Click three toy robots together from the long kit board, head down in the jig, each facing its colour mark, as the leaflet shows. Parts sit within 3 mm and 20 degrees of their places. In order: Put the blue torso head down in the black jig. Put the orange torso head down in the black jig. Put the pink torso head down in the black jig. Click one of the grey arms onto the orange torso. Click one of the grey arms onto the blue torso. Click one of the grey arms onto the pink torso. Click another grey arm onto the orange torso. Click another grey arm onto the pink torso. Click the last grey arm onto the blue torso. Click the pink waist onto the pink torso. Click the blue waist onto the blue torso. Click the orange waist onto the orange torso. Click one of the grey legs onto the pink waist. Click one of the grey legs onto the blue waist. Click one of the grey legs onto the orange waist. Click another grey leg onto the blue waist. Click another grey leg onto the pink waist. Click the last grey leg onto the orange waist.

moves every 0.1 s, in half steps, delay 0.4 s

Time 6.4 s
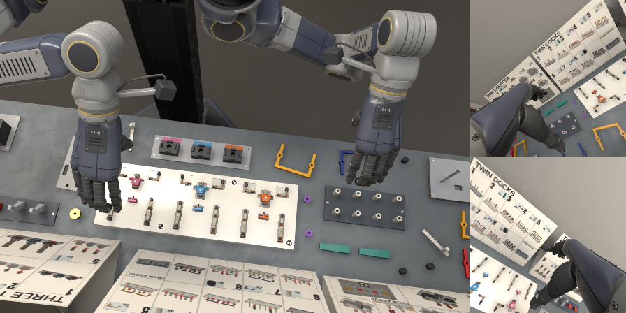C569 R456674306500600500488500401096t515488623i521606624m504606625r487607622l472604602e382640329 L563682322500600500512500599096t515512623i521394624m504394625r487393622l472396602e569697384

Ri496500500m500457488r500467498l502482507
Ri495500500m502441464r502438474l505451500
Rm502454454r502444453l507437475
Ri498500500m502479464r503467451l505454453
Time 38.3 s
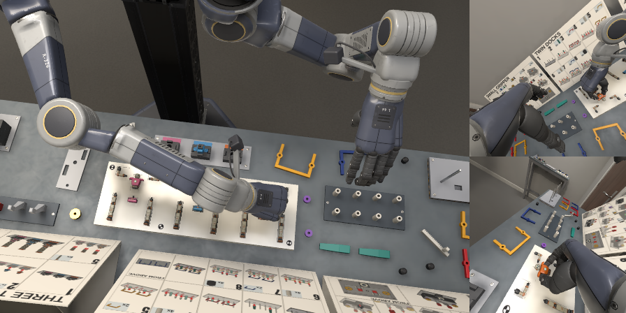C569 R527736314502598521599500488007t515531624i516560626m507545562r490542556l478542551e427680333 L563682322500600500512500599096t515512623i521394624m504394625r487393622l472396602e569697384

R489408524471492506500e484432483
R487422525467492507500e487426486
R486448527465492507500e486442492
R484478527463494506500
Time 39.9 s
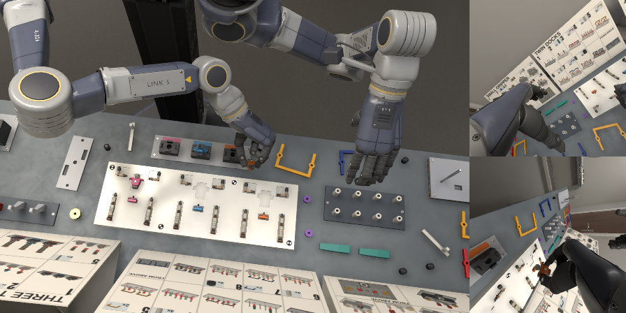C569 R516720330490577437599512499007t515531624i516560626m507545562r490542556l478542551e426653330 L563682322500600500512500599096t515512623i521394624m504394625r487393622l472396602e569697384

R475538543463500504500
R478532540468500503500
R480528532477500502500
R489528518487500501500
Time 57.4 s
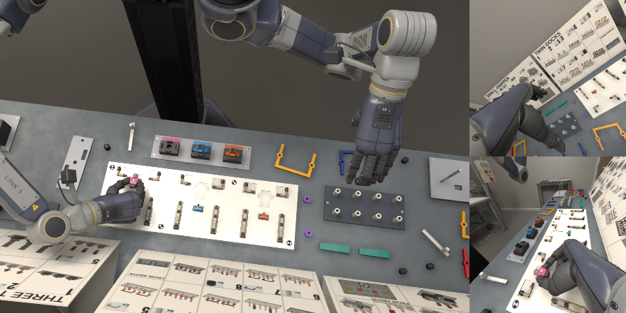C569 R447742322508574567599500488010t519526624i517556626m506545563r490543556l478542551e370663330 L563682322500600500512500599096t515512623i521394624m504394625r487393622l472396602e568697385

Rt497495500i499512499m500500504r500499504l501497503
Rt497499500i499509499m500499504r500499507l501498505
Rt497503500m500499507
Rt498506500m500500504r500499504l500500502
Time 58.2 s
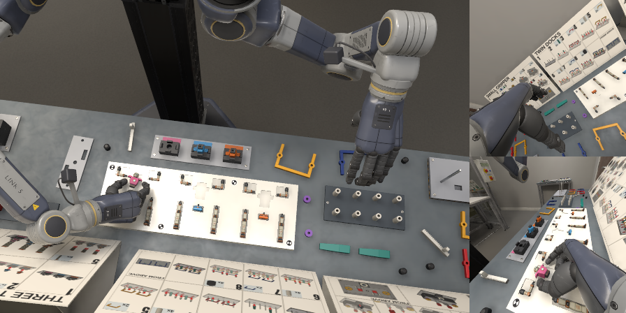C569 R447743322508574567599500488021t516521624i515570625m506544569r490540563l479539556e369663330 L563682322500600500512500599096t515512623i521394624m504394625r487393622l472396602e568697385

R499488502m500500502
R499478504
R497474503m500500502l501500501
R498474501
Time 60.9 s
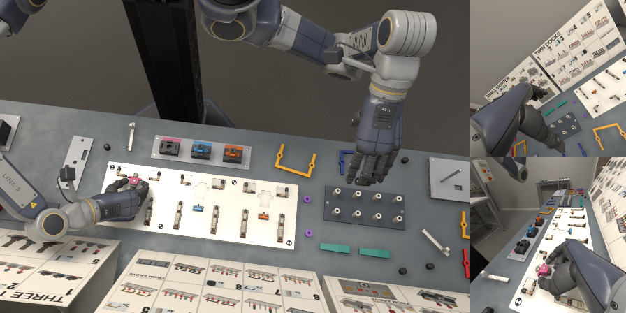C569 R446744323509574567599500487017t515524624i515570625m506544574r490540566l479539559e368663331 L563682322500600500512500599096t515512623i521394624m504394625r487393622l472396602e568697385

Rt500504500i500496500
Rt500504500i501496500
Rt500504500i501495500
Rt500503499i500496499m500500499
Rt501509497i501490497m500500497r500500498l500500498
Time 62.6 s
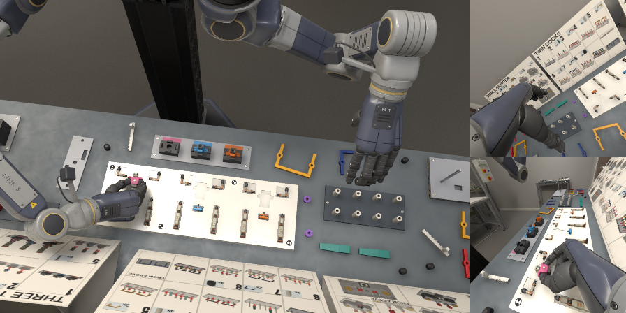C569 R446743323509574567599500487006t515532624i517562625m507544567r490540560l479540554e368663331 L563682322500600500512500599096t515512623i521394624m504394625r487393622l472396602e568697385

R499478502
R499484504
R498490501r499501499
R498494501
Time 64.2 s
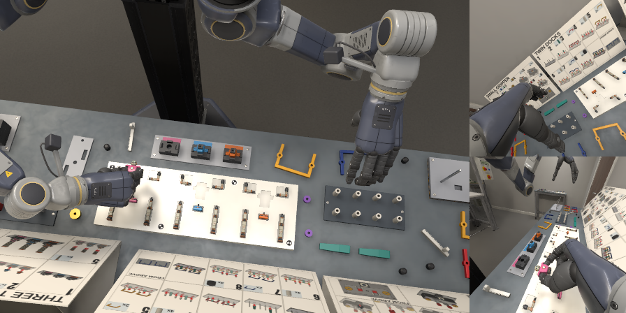C569 R449723324518585550598487486007t516532624i517562625m507545563r490542556l478541551e359649337 L563682322500600500512500599096t515512623i521394624m504394625r487393622l472396602e568697385

R511510520470508481500
R513518520472510482500
R513526520471512484500
R515530521469512485500t500516495
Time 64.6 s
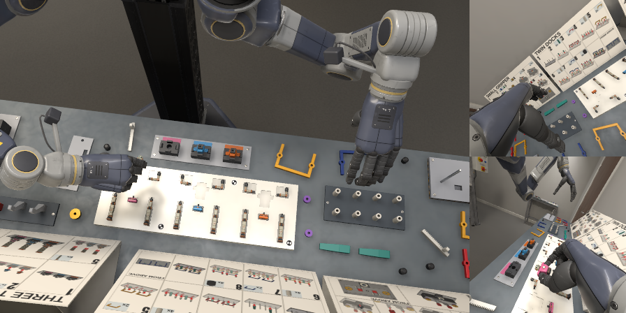C569 R452719326532591528595471487007t517532624i515562625m507545563r490543556l478541551e350647344 L563682322500600500512500599096t515512623i521394624m504394625r487393622l472396602e568697385

R516530523469512485500
R518528526470514487500
R518526526470514489500
R521518529469514493500
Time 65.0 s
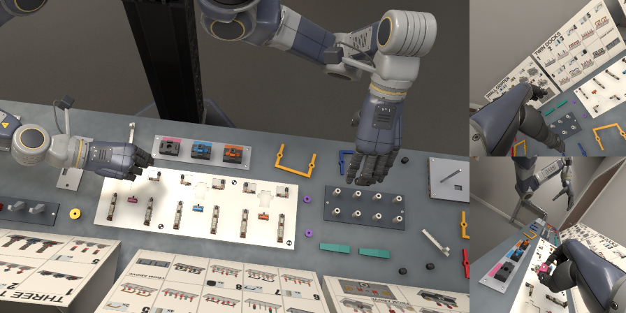C569 R456724329545589504589456488007t518532624i515562625m507545563r490543556l478541551e342658349 L563682322500600500512500599096t515512623i521394624m504394625r487393622l472396602e568697385

R522510531468516497500
R522500531468516503500
R522494531468514510500
R520490533471512515500
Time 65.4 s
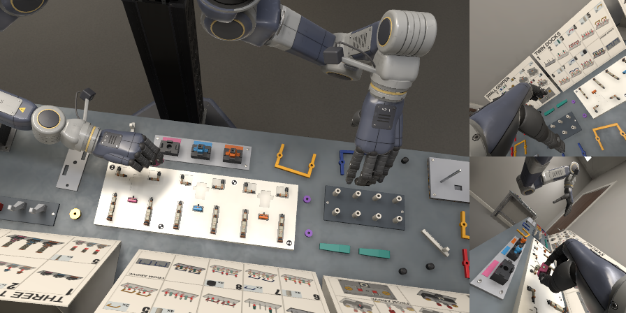C569 R460729333552583479583446490007t517532624i515562625m507545563r490543556l478541551e339677357 L563682322500600500512500599096t515512623i521394624m504394625r487393622l472396602e568697385

R516488532474512520500e573486421
R513490529476510524500
R511492526479508529500
R507496525482504532500
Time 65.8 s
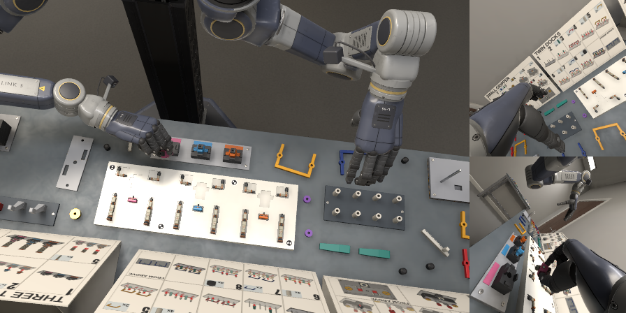C569 R465729339545577454585447494007t517532624i515562625m507545563r490543556l478541551e344683353 L563682322500600500512500599096t515512623i521394624m504394625r487393622l472396602e568697385

R504502522486500534500
R501504517492498535500
R500508515496498536500
R499512512500496535500e562472472
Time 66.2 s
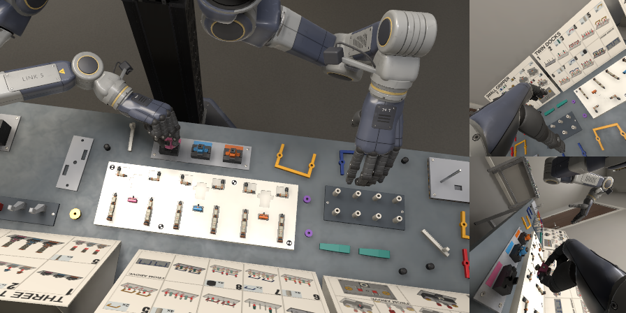C569 R468727344526575439593464496007t517532624i515562625m507545563r490543556l478541551e361681338 L563682322500600500512500599096t515512623i521394624m504394625r487393622l472396602e569697384

R496514507503494532500e551464481
R495512505504496528500t500516495e537470486
R495512505507496521500
R497520503505498512500
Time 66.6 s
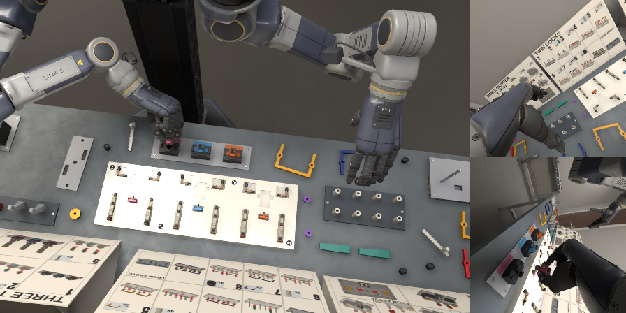C569 R468729348507576436600490500007t517532624i515562625m507545563r490543556l478541551e378679329 L563682322500600500512500599096t515512623i521394624m504394625r487393622l472396602e569697384

R498528501
R499526502
R499518502
R499510504
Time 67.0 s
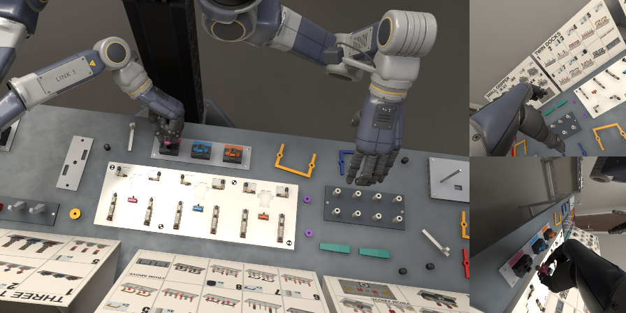C569 R466732348495579439600509503007t516532624i515562625m507545563r490543556l478541551e386673326 L563682322500600500512500599096t515512623i521394624m504394625r487393622l472396602e569697384

R498504501
hold
hold
hold
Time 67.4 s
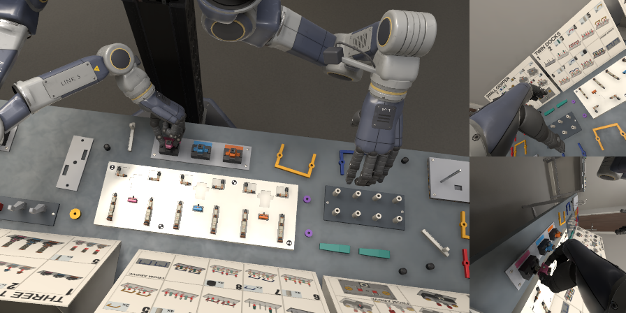C569 R467737348494579439599510503007t516532624i515562625m507545563r490543556l478541551e387676327 L563682322500600500512500599096t515512623i521394624m504394625r487393622l472396602e569697384

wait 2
R497502503501496504500
R496504505504492509500
R498506506
R499504504501498502500
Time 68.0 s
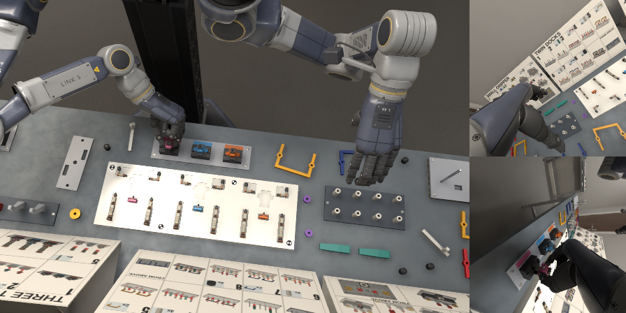C569 R466737348494579439599510503007t516532624i515562625m507545563r490543556l478541551e387676327 L563682322500600500512500599096t515512623i521394624m504394625r487393622l472396602e569697384

R498502501
hold
R500502500
R502502499498500499500
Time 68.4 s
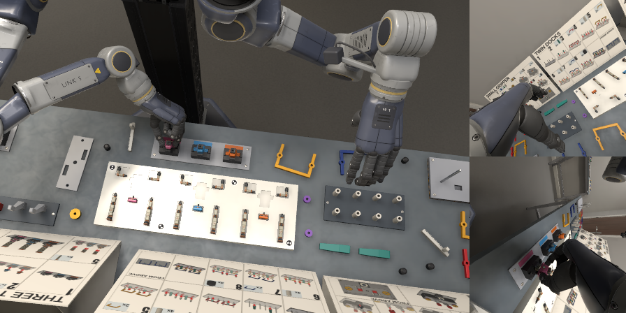C569 R466739349493580440599514507007t516532624i515562625m507545563r490543556l478541551e387675326 L563682322500600500512500599096t515512623i521394624m504394625r487393622l472396602e569697384

R500502500495500496500
R496502505490502491500
R493502509483502487500e505526505
R491502510478502483500e509530507
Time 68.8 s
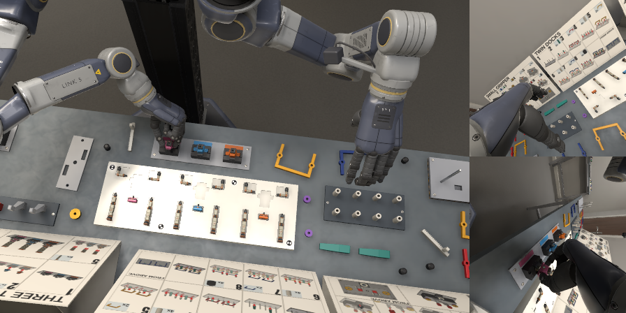C569 R466739348493580440599514507007t516532624i515562625m507545563r490543556l478541551e387674326 L563682322500600500512500599096t515512623i521394624m504394625r487393622l472396602e569697384

R493502510480500484500
R495502509485500487500
R496502505491500493500
hold
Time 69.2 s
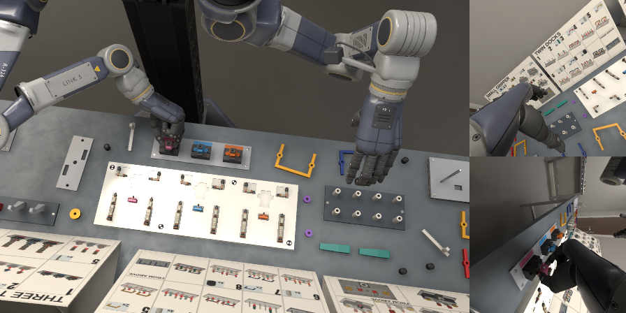C569 R466739349498574433600508505007t516532624i515562625m507545563r490543556l478541551e388678327 L563682322500600500512500599096t515512623i521394624m504394625r487393622l472396602e569697384

R498500501498500499500
hold
hold
R499502502
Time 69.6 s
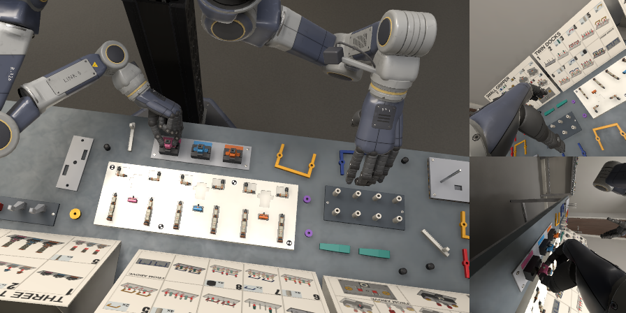C569 R466740349503567426600500505007t516532624i515562625m507545563r490543556l478541551e389683328 L563682322500600500512500599096t515512623i521394624m504394625r487393622l472396602e569697384

R499506502
R497508503
R497508503
hold
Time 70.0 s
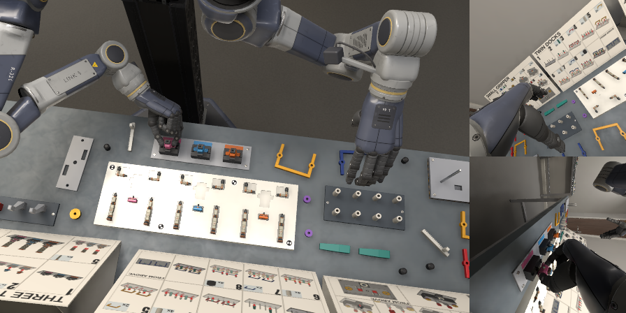C569 R465740349503567426600500505007t516532624i515562625m507545563r490543556l478541551e389683328 L563682322500600500512500599096t515512623i521394624m504394625r487393622l472396602e569697384

R499502502
hold
hold
R498500501
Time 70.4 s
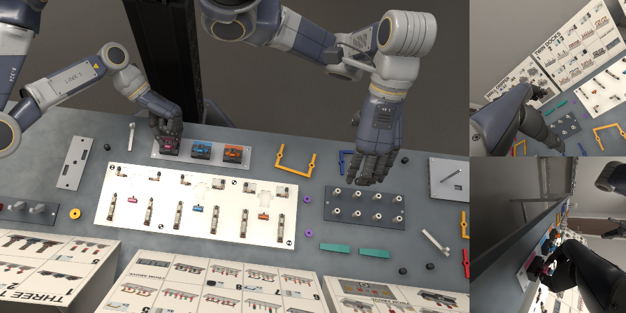C569 R465742350503567426600500505007t516532624i515562625m507545563r490543556l478541551e389684329 L563682322500600500512500599096t515512623i521394624m504394625r487393622l472396602e569697384

hold
hold
hold
Rt500508498i501492498
Rt500499500i500499500
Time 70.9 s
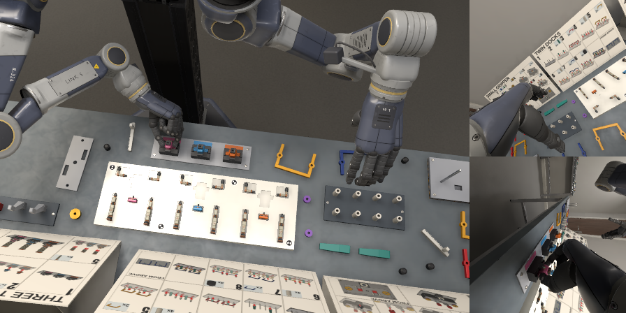C569 R466742349503567426600500505007t516532624i515562625m507545563r490543556l478541551e389684329 L563682322500600500512500599096t515512623i521394624m504394625r487393622l472396602e569697384

Rt500498500i500501500
Rt500497500i500503500
Rt500497500i500504500
Rt500495500i500505500m500500502r500499502l500499502
Rm500497504r500497503l501497503
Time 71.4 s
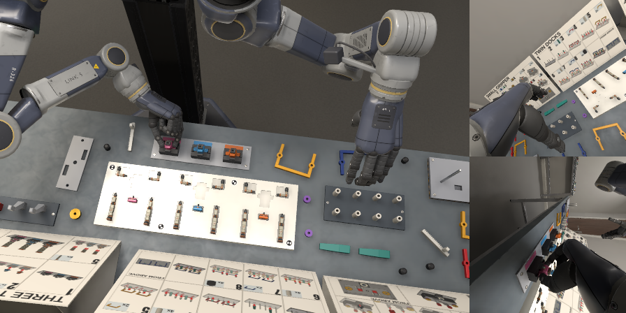C569 R465742349503567426600500505008t516531624i515563625m507545563r490543556l478541551e389684329 L563682322500600500512500599096t515512623i521394624m504394625r487393622l472396602e569697384

Rm500498507r500498506l500498505
Rm500498508r500499504l500499503
Rr500500503l500500502
Rr500500502l501500502
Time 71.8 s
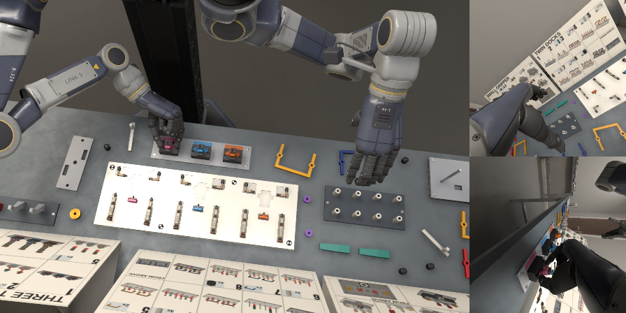C569 R465742349503567426600500505015t515526624i515568625m507545564r490542557l478541552e389684329 L563682322500600500512500599096t515512623i521394624m504394625r487393622l472396602e569697384

Rm499501502r500500502
Rr500500502
Rm500501502r500500502l500500502
R499498504r500500502
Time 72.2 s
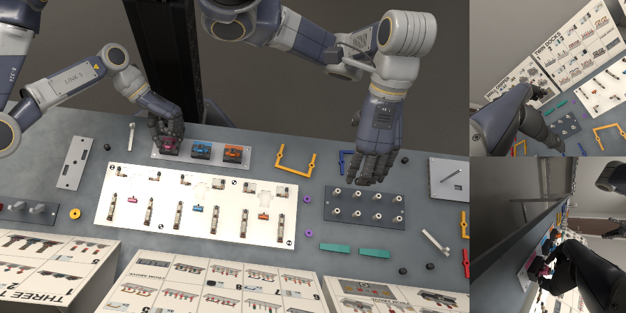C569 R465742349503567426600500505016t515525624i515569625m507542572r490540563l479539557e389684329 L563682322500600500512500599096t515512623i521394624m504394625r487393622l472396602e569697384

Rr500500502l500500502
R498492508
R496484513
R496474520
R499466527
R499470525
R498484514
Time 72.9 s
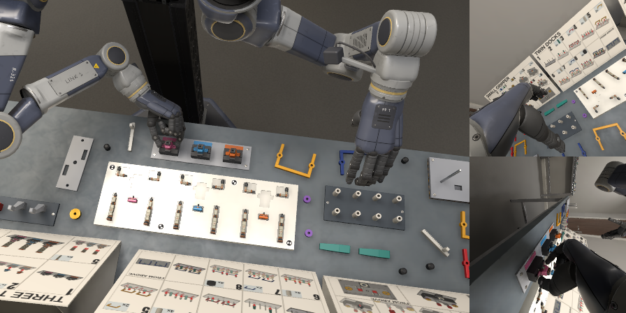C569 R465741350503567426600500505017t515525624i515569625m507543574r490540566l478539559e389685329 L563682322500600500512500599096t515512623i521394624m504394625r487393622l472396602e569697384

R497496503
hold
hold
Rt500499501i500502501
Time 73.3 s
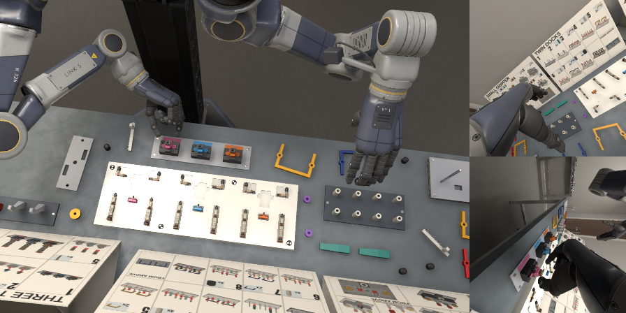C569 R465735355503567426600500505017t515525624i515569625m507543574r490540566l478539560e392686329 L563682322500600500512500599096t515512623i521394624m504394625r487393622l472396602e569697384

Rt499491502i499511502
Rt499478502i499521502
Rt500470499i500530498
Rt501472497i501525496
hold
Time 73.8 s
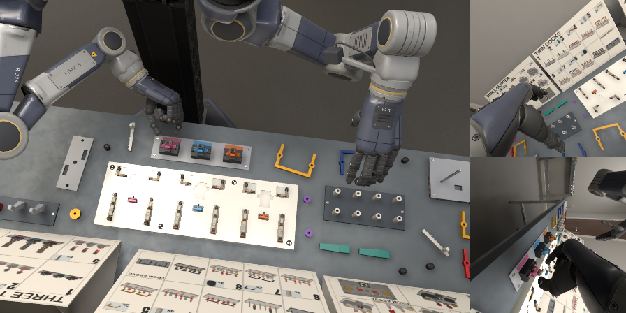C569 R465735355503567426600500505018t515524625i515571626m507543574r490540566l478539560e392686329 L563682322500600500512500599096t515512623i521394624m504394625r487393622l472396602e569697384

hold
Rt500497499
hold
R504496501502502501500t500504501i500489502
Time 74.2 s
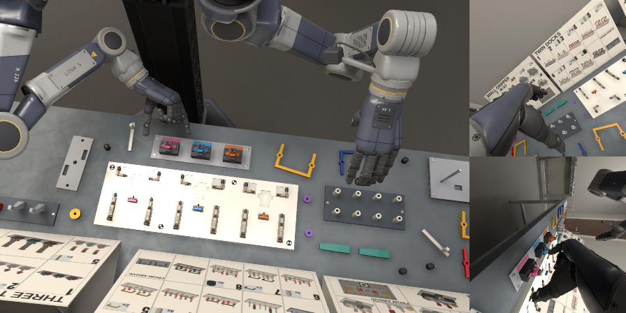C569 R465735355503567426600500505065t515493624i515602625m507544574r490540566l478539560e392686329 L563682322500600500512500599096t515512623i521394624m504394625r487393622l472396602e569697384

R520480497510504501500t500513501i500482497e507492496
R537466494520506502500t500516500i500483496e509486492
R551460488529506502500t500513497i500487487
R560462478533508501500t500510492i501488486
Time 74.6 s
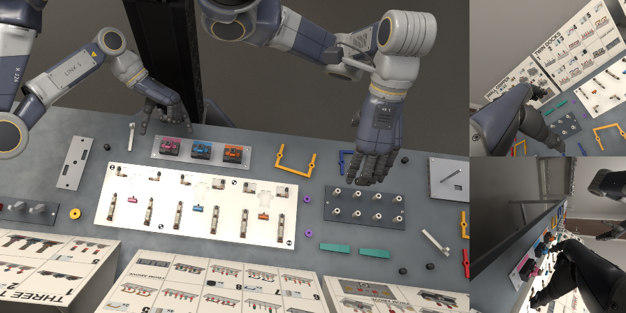C569 R465735355503567426600500504071t516488623i515605624m507544574r490540566l478539560e392686329 L563682322500600500512500599096t515512623i521394624m504394625r487393622l472396602e569697384

R562474472535508502500t500512484i501489489
R559488467537506502500i501490494
R555500462537506500500t500511489i500498498e501494498
R551508459537506500500t500506497i500499499
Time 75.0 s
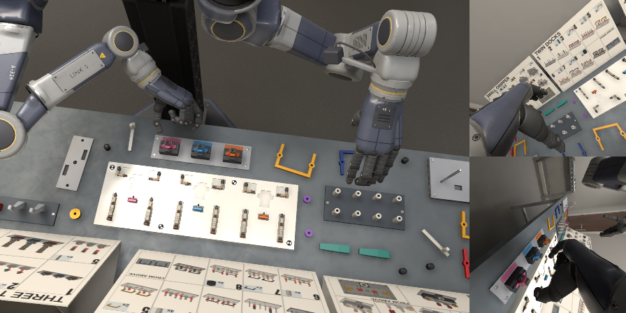C569 R474728352499579438600502500043t516505623i515583616m507544574r490540566l478539560e394684328 L563682322500600500512500599096t515512623i521394624m504394625r487393622l472396602e569697384

R549510458537504500500i501494498m500500499r500500499l500500499
R549510458538504498500t500502499i500497500m499500500r500500501l501500500
R548506457538504496500t501503499r500500501
R545502459538504496500t500502499i500498500r500500501
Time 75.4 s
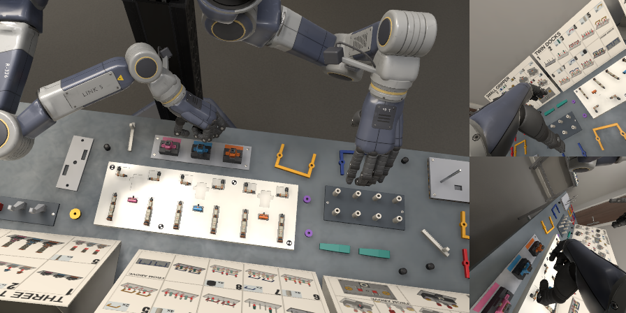C569 R487727345494593463600504495025t516518607i517573607m507544574r490540566l478539560e395683328 L563682322500600500512500599096t515512623i521394624m504394625r487393622l472396602e569697384

R545502459537502494500t501509498i502491497m500500497r500500497l500501498
R543504458537504494500t500501500i500498500m501500500r500500499l499500500
R539512459537504494500i499503501l500500501
R536522460536504491500m500500502l500500501
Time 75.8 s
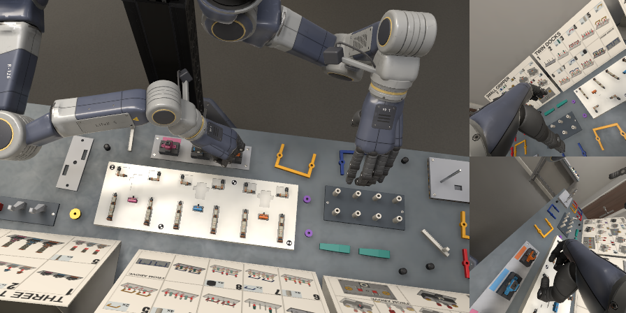C569 R499729336494599491600505493020t516522606i517570607m506543574r490540566l479539559e398685328 L563682322500600500512500599096t515512623i521394624m504394625r487393622l472396602e569697384

R534532462536506491500r500500501
R531534465533506493500
R525532472526506495500i500501500
R516526480520504495500
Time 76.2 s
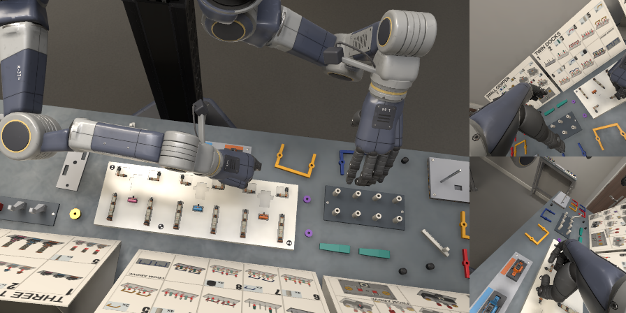C569 R509731328498598520600503492016t517524606i517568607m507543574r490540565l479539560e406688330 L563682322500600500512500599096t515512623i521394624m504394625r487393622l472396602e569697384

R509518490514502496500
R505510495509502498500
hold
R498500499
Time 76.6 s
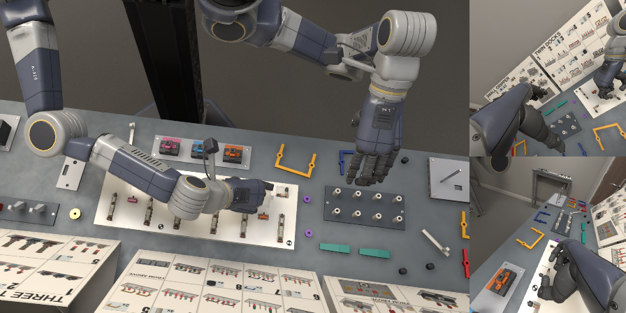C569 R516738321504590543599501489018t517524606i517570607m506543574r490540566l478539559e416692334 L563682322500600500512500599096t515512623i521394624m504394625r487393622l472396602e569697384

hold
hold
R499500502501500498500
R499504502502500499500
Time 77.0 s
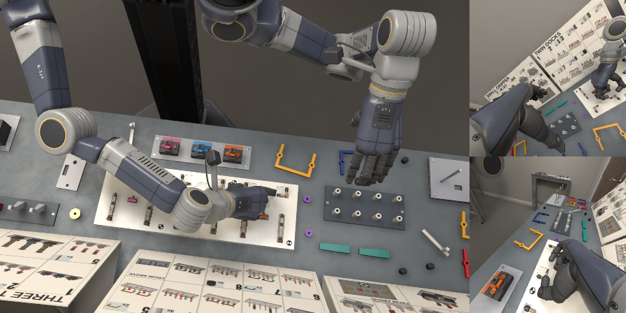C569 R517740320505588548599500488018t517523606i517571607m506543574r490540566l478539559e421693335 L563682322500600500512500599096t515512623i521394624m504394625r487393622l472396602e569697384

R498510501
R498520501
R497528503
R497524503
R498516501e508498502
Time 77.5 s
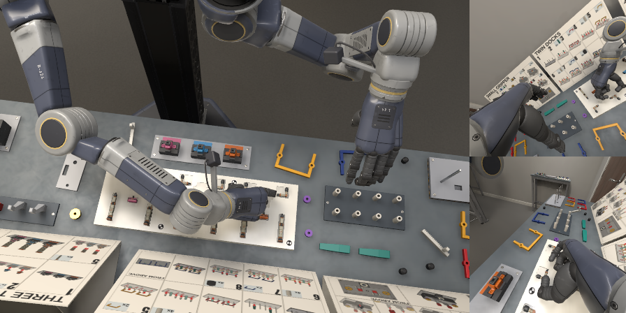C569 R517740320506587549599500488018t517523606i517571607m506543574r490540566l478539559e422693336 L563682322500600500512500599096t515512623i521394624m504394625r487393622l472396602e569697384

R499510502e506494500
R499504502500500500500
hold
hold
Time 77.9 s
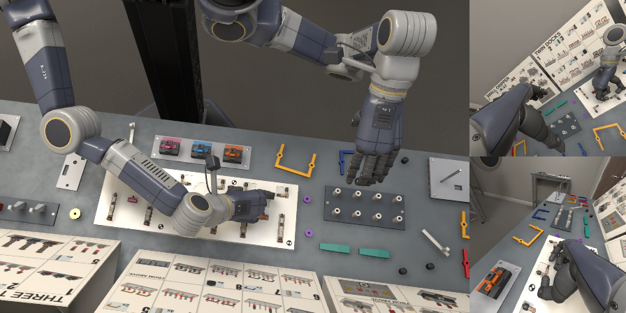C569 R517746320506587549599500488018t517523606i517571607m506543574r490540566l478539559e423695337 L563682322500600500512500599096t515512623i521394624m504394625r487393622l472396602e569697384

Rt501504500i501496500
Rt501505500i501495500
hold
Ri500495500
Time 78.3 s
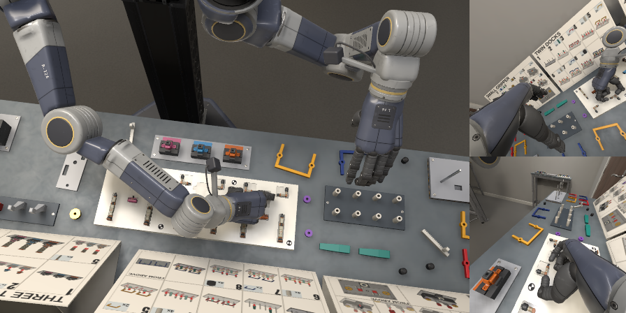C569 R517747320506587549599500488018t517523606i517571607m506543574r490540566l478539559e423694337 L563682322500600500512500599096t515512623i521394624m504394625r487393622l472396602e569697384

Ri500495500
Rt500497500i499500500
R497500503t499501499i500498499m500500499r500500499
Rt500505498i501496497m500500497r500500497l500500497
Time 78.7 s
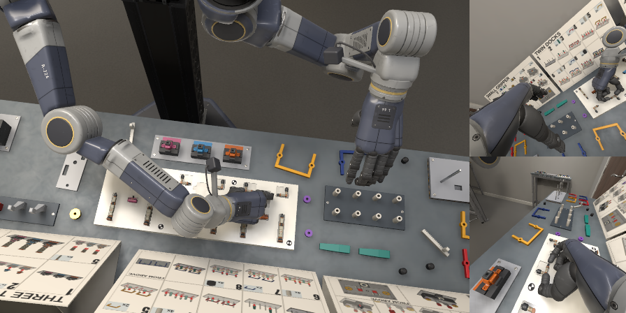C569 R517747320506587549599500488012t517528606i518566607m506543574r490540566l478539559e423694337 L563682322500600500512500599096t515512623i521394624m504394625r487393622l472396602e569697384

Rt501509497i502491496l501500497
Rm500500497r500500497
Ri501491497m500500497r500500497l501501498
Rt500508497m500500497l501501498
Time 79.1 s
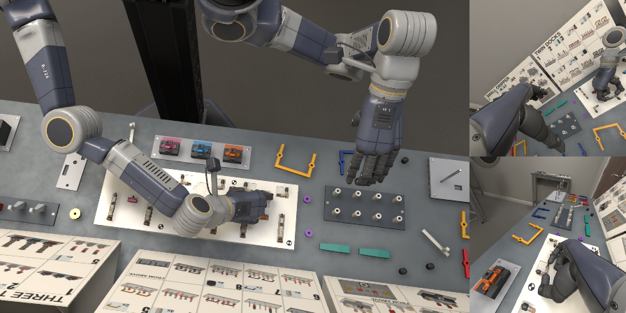C569 R517747320506587549599500488012t517527606i518564608m506543574r490540566l478539559e423694337 L563682322500600500512500599096t515512623i521394624m504394625r487393622l472396602e569697384

Rm500500497r500500497l500500498
R498498501m500500497r500500497l500500498
R498494501
R497486503m500500497r500501497l500501498
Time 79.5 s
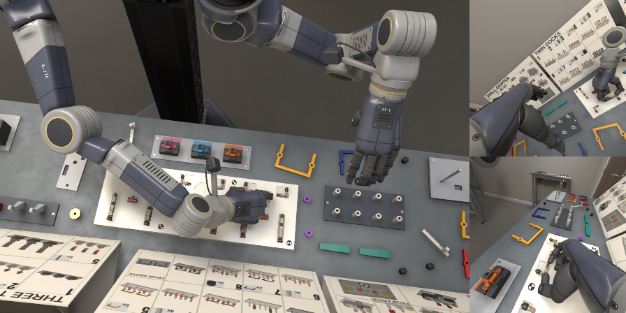C569 R517747320506587549599500488011t518528607i518564608m506543569r490540562l479540556e423694337 L563682322500600500512500599096t515512623i521394624m504394625r487393622l472396602e569697384

R499480504
R499476504
R498474501m500501498r500501499l500501499
R498478501
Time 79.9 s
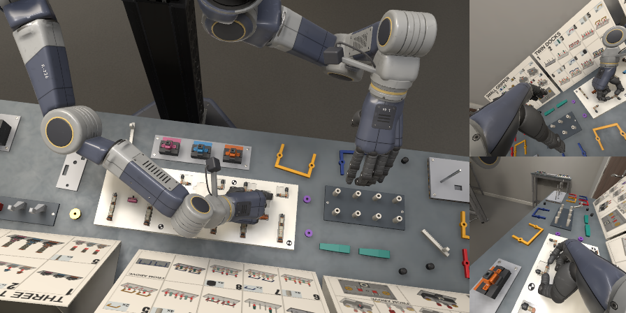C569 R517747320506587549599500488011t518528607i517564608m506543566r490540559l479540553e423694337 L563682322500600500512500599096t515512623i521394624m504394625r487393622l472396602e569697384

R498482501
R499488504m500501499r499501499l500500499
R499494504
hold
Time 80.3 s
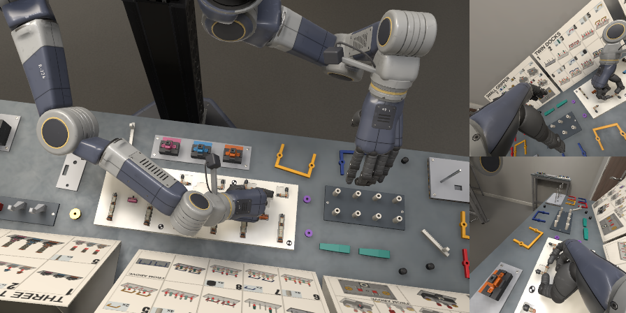C569 R517742320506587549599500488011t518528607i517564608m506544564r490541557l478541552e422693336 L563682322500600500512500599096t515512623i521394624m504394625r487393622l472396602e569697384

hold
hold
R496470505495494495500
R496440507490488491500
R495418509485484487500
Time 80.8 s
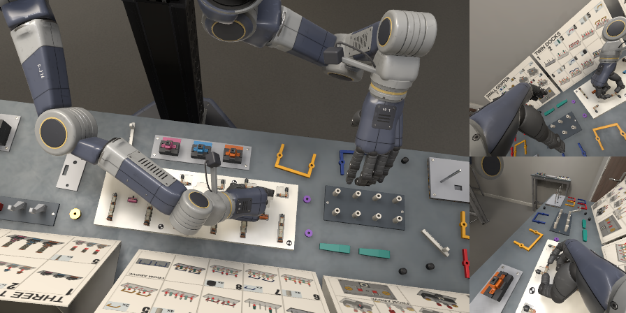C569 R517740320506587549599500488012t518528607i517564608m506545562r490542556l478542551e421692335 L563682322500600500512500599096t515512623i521394624m504394625r487393622l472396602e569697384

R495408511482480484500e482470482
R492410512480476482500e482470484
R492420514480476482500e484478489
R490434514480478482500e486486492
